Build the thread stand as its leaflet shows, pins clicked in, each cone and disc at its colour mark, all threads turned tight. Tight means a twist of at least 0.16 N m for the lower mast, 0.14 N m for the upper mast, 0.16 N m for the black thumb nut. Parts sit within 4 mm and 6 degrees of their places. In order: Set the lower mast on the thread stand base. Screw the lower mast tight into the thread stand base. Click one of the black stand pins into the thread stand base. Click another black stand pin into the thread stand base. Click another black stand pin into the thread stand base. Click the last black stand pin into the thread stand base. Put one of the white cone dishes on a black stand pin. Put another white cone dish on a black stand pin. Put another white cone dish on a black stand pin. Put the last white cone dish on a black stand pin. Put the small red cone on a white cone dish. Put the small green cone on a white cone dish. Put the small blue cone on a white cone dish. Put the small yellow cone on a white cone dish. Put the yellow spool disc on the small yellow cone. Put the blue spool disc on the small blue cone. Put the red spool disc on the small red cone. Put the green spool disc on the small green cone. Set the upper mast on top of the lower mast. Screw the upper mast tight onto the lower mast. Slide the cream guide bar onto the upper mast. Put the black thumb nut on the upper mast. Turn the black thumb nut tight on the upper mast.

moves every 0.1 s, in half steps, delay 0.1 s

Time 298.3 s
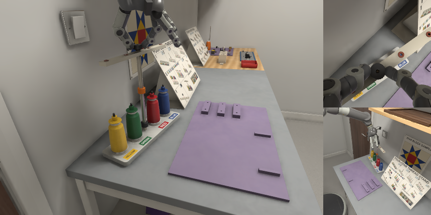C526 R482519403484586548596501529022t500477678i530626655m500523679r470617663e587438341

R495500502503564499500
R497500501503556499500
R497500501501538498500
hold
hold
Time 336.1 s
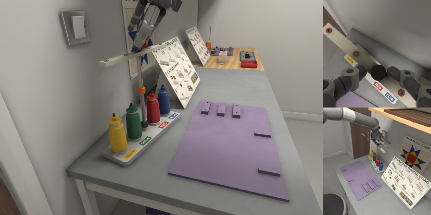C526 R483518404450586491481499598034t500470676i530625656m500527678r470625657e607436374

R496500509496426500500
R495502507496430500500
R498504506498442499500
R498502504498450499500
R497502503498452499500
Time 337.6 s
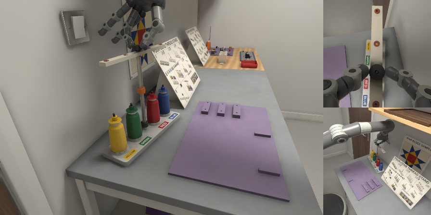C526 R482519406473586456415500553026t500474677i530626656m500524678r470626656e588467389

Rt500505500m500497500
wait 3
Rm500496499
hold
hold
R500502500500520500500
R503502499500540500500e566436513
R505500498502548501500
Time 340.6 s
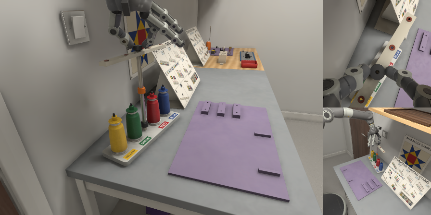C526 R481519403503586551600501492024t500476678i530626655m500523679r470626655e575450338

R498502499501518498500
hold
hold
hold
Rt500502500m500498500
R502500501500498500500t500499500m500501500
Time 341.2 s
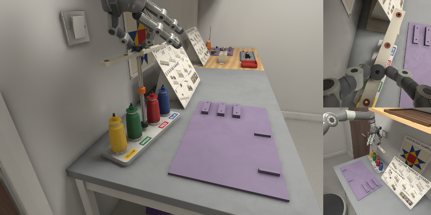C526 R481519403511586550598500479024t500476678i530626655m500524679r470626655e568459339

Rt500498500m500502500
R502500501500496500500t500497500m500503500
R502500501500478500500t500496500m500504500
R504498500500456500500t500492499m500505500
R507494499499444502500t500495498i500499501m500502499r500499501
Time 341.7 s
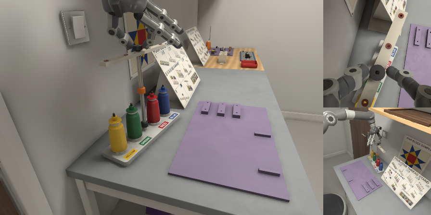C526 R481519404507586551599500487030t500473678i530626655m500526679r470626655e571455339

R506494500499430502500t500498498m500500499
R506498502498416499500t500501499
R508496501498414499500r500499501
R507496503499420502500m500499500e578448552
R505498504498426504500t500501500
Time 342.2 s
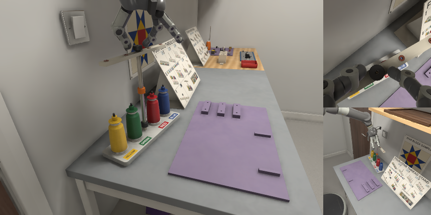C526 R482518404474586544585499553035t500469676i530625656m500528678r470625656e591435342

R504500506497432501500
R504500506497436501500
R502498505497436501500
R503498508497436501500
R502498510497438501500
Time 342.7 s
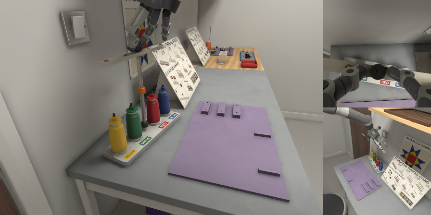C526 R483518403453586519536499593033t500470676i530625656m500527678r470625657e604430358

R501500509497436501500
R499500508497432501500e511546592
R498500510497432501500e501558591
R499500513496430500500e485570583
R497502507496426500500e464582570
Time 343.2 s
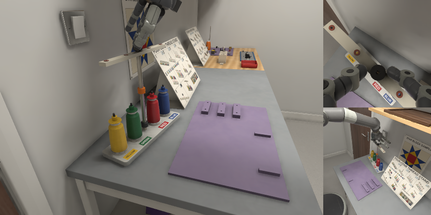C526 R483518404450586488475499597033t500470676i530625656m500527678r470625657e608439379

R497504507498430499500e450584551
R498504506498442499500
R497502503498450499500
R497502503498452499500
R497502503498466499500
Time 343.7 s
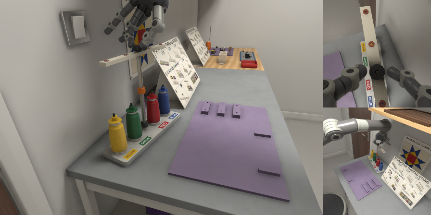C526 R482519405466586461424500565033t500470676i530625656m500527678r470625657e595459391

hold
hold
hold
Rt500505500i500501499m500497500r500501499
Rt500503501
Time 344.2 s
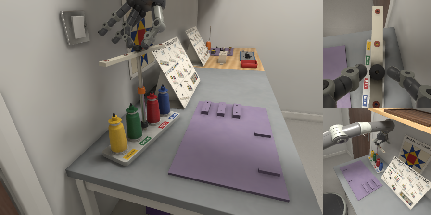C526 R482519405473586456415500553033t500470676i530625656m500527678r470625657e588467390

Rt500503501
Rt500504500m500497500r500501499
Rt500505500m500497500
Rt500505500m500497500
Rt500505500m500497500
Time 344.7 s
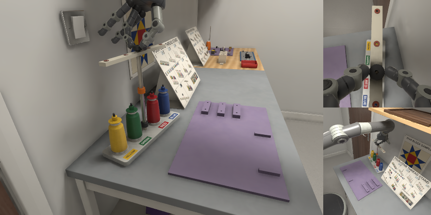C526 R482519405473586456415500553024t500475677i530626656m500523678r470626655e588467390

Rt500505500m500496500
Rt500506499
hold
Rm500496499
hold
R500502500500502500500
R500502500500520500500
R501500498500538500500
R503500497502546501500
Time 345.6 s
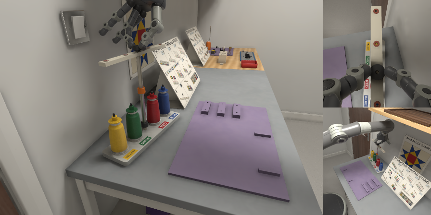C526 R482519406470586458419501558021t500478677i530626656m500522679r470626655e591464391

R502502496502556501500
R502500496500566500500
R502500494500570500500
R502502494502572501500
R502502496502570501500e512434418
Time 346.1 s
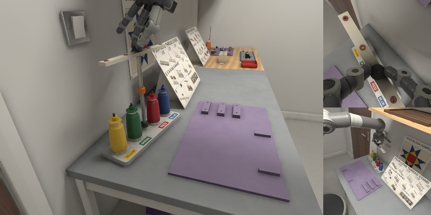C526 R483519405453586480462501593021t500478677i530626655m500523679r470626655e606444384

R500500496502566501500
R498502495502564501500
R500502496501564498500
R500502496501562498500
R497502497503562499500
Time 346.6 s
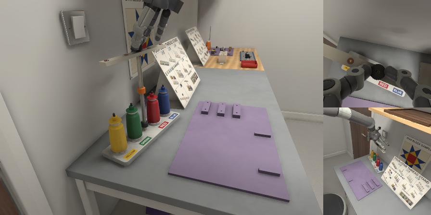C526 R483519404450586512525501597021t500478677i530626655m500523679r470626655e605431362

R497500497503564499500
R497500497503568499500
R494502498501572498500
R494502498501578498500e438538452
R494502498503580499500
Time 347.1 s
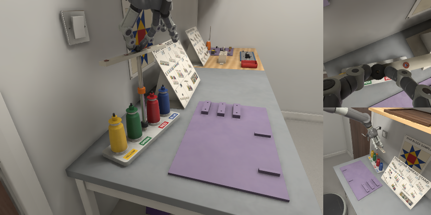C526 R482519403467586538577501564021t500478677i530626655m500523679r470626655e594432344

R494502500503582499500
R494502500503576499500
R496502500501566498500
R497500501501558498500
R497502501501540498500
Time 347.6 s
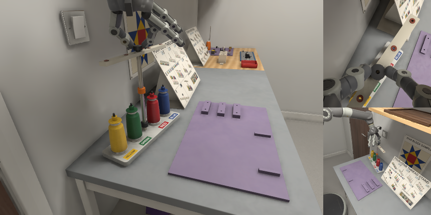C526 R481519403501586551600501497021t500478677i530626655m500523679r470626655e574450337

R499502502501516498500
hold
hold
hold
Rt500502499m500498499
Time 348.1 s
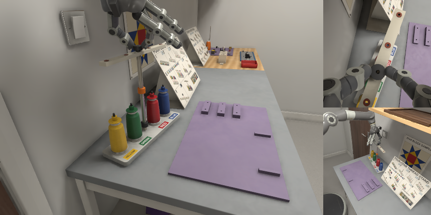C526 R481519403511586550598500479021t500478677i530626655m500523679r470626655e568459338

Rt500499500m500501500
Rt500498500m500502500
R502500501500496500500t500497500m500503500
R504500502500476500500t500496500m500504500
R504498500500454500500t500491499m500507499
R508494497499444502500t500494499i500499501m500503499r500499501
R507494499497432501500t500497499m500500499
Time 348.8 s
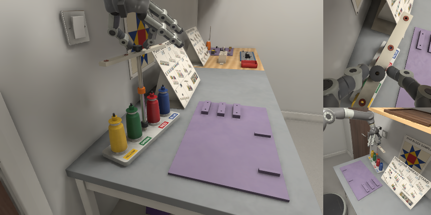C526 R481519404502586552600499497031t500473677i530626655m500528679r470626655e574451337

R506496500498418499500t500500499
R506496500499414502500r500499501e586432543
R506496500498418504500
R505498504497424501500
R503500503497432501500
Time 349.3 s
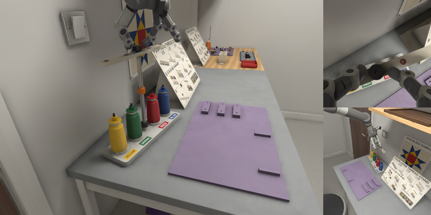C526 R482518404467586540576499564034t500470676i530625656m500528678r470625656e595432345

R500500504497436501500
R502496505499436502500
R501498507497436501500
R501500507497436501500
R500500506497436501500
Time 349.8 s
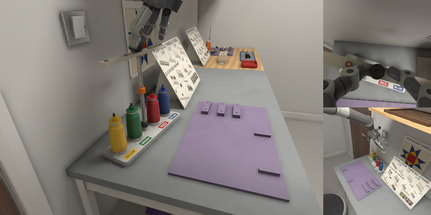C526 R483518404451586513525499597034t500470676i530625656m500528678r470625657e605431361

R500498506497434501500e511542592
R497498507497430501500
R498500510497428501500
R497502507497426501500
R496502505496430500500
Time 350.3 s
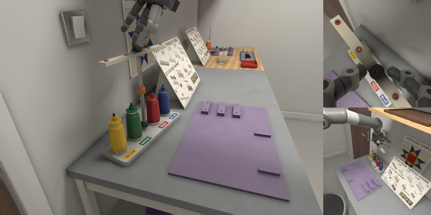C526 R483518405453586481461499592034t500470676i530625656m500528678r470625657e606442382

R496502505496442498500
R496502505498450499500
R497502503500452500500
R497502501500466500500
hold
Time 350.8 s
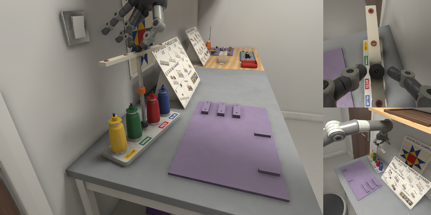C526 R482519406470586459418499558034t500470676i530625656m500528678r470625657e591463390

R501500498498498499500
hold
Rt500505500i500501499m500497500r500501499
Rt500503501
Rt500503501
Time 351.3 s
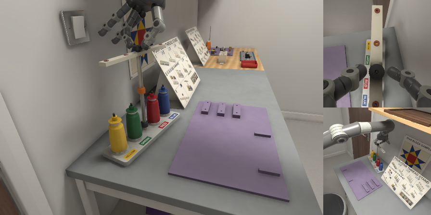C526 R482519406473586456415500553033t500471676i530625656m500527678r470625657e588467389

Rt500504500m500497500
Rt500505500
Rm500497500
Rt500504500m500497500
Rt500504500
Rt500505500
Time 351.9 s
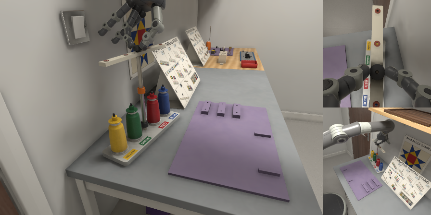C526 R482519405473586456415500553024t500476677i530626656m500524679r470626656e588467389

hold
R500500500
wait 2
R500500500500520500500e535470510
R501500498500540500500
R505500498502548501500
R502500496502556501500
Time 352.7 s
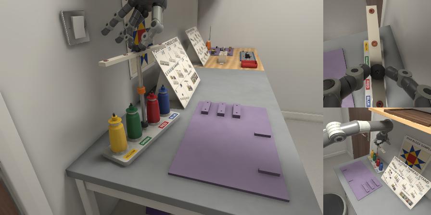C526 R482519405467586461424501565024t500476678i530626655m500524679r470626656e594460391

R502500496500566500500e561424474
R502500494500570500500
R502500496502570501500
R500500496502570501500
R500500496502568501500
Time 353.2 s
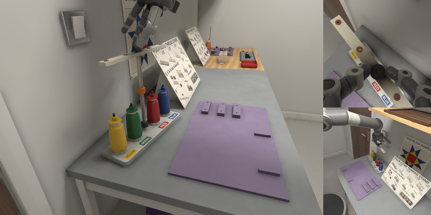C526 R483519405451586487475501597024t500477678i530626655m500524679r470626656e608440381

R500502496502564501500
R500502496502562501500
R497500497501562498500
R497500497501564498500
R497500497503566499500
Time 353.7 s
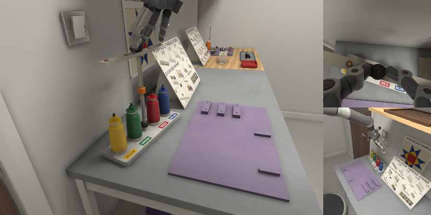C526 R483519404452586517535501594024t500477678i530626655m500524679r470626656e605431360

R497500497503568499500
R494502498503570499500
R494502498503576499500
R494500498503580499500
R494502500503582499500
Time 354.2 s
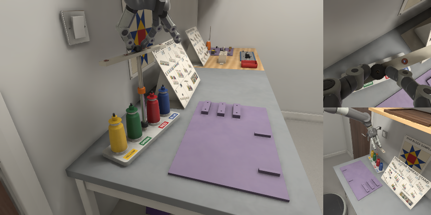C526 R482519403473586543585501552024t500477678i530626655m500524679r470626656e591434343

R495502502501576498500
R496502500501566498500
R497502503501558498500
R497504501500540500500
R499506502500518500500
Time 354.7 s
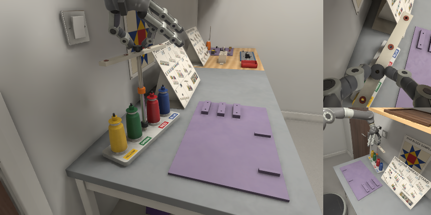C526 R481518403506586551599500487022t500477678i530626655m500523679r470626656e571455338

hold
R502504501
hold
Rt500501500m500499500
Rt500499500m500501500
Rt500498500m500502500
Rt500497500m500503500
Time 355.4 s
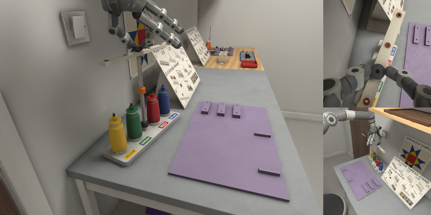C526 R481518403510586551598501479023t500477678i530626655m500524679r470626656e568459339

R503502503498484499500t500496500m500504500
R504500502500462500500t500490499m500507500
R507496499500446500500t500493498i500499501m500503499r500499501
R506498496500438500500t500496498m500500499e570422510
R503502499499446502500t500500499
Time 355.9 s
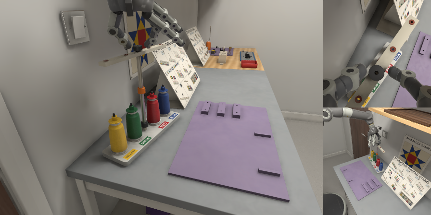C526 R482519403495586551600500509037t500469677i530626656m500529678r470626656e576448338

R503500499499472502500
Rt500502500
hold
R499500502498500499500
hold
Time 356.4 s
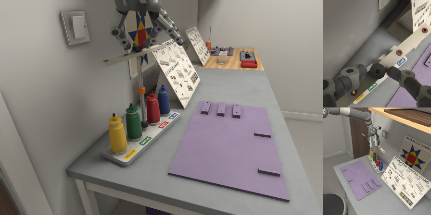C526 R482519403486586550596500528034t500470676i530625656m500528678r470625657e584440340

hold
R501504498t500506500m500495500
R500506500500502500500
R500506500t500506500m500495500
R500504500500502500500t500506500m500495500
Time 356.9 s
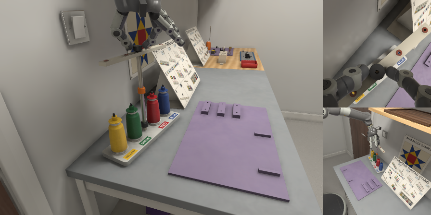C526 R482520403486586549596500527026t500475676i530625656m500524678r470625657e584440340

Rt500502499i500499501m500497499
R500502500500502500500t500507497i500495504m500490496r500495504
Rt500511495i500493506m500483493r500493506
R499502502500504500500t500513495i500493506m500481493r500493506
R500500500500512500500i500492506r500492506
